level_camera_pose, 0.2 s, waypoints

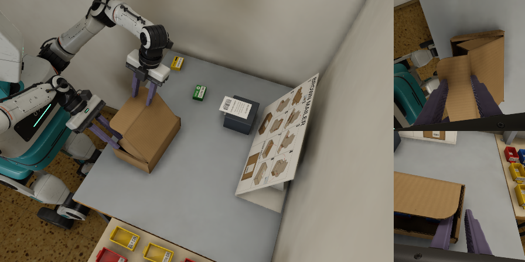R -248 878 493, 62 72 -31, -43 -2 -90, 22. L -168 802 627, -25 97 -7, 86 19 -47, 46. Base. Camera 1010, 2 85 52, 100 -3 0
R438720373562572469457498410022 L458700407475597493586519453046 B500500500

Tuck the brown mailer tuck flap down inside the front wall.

R434715373552580471449502414022 L458700407475597494586519453046
